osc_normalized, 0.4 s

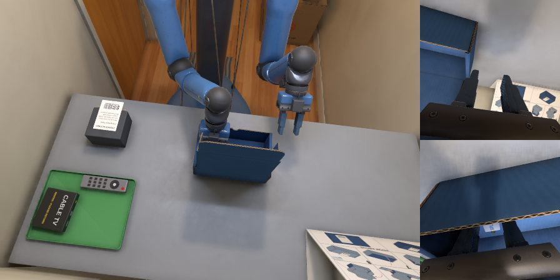R 553 4 26, 34 -3 -94, 10 100 0, 40. L 511 246 126, 64 0 -77, 0 100 0, 40. Base. Camera 906 -35 896, -41 3 -91, -2 100 5

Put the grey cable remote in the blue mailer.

[-0.017, -0.004, 0.128, -0.010, -0.107, 0.000, 0.15, 0.000, 0.000, 0.000, 0.000, 0.000, 0.000, 0.14, 0.000, 0.000, 0.000]
